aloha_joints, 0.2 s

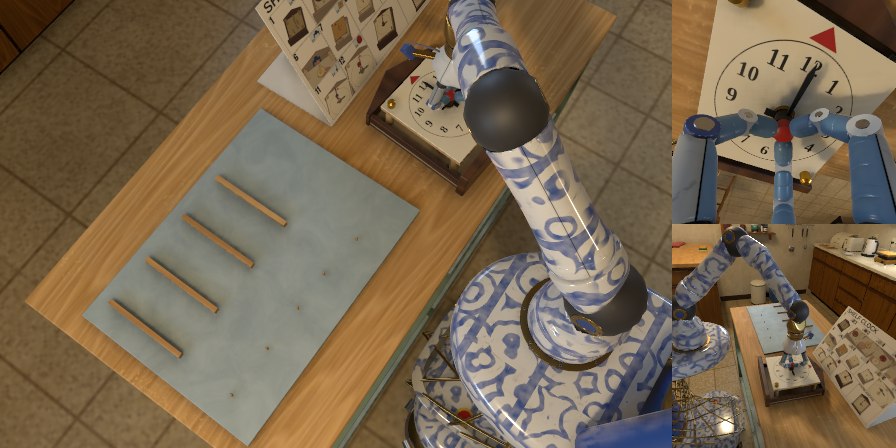R joints 1 39 -45 102 34 53 39, 447 -261 99, 0 0 -100, -17 -99 0, 14, tips 0 -15 132, 13 7 132, -12 6 132. Torso joints 516. Base. Camera 209 405 1213, 22 -28 -93, -82 -57 -3
[0.012, 0.689, -0.787, 1.777, 0.592, 0.930, 0.688, 0.10, 0.000, -0.015, 0.132, 0.013, 0.007, 0.132, -0.012, 0.006, 0.132, 0.516, 0.000, 0.000, 0.000]

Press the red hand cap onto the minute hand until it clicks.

[0.010, 0.687, -0.789, 1.776, 0.590, 0.933, 0.690, 0.11, 0.000, -0.017, 0.132, 0.014, 0.008, 0.132, -0.013, 0.007, 0.132, 0.516, 0.000, 0.000, 0.000]
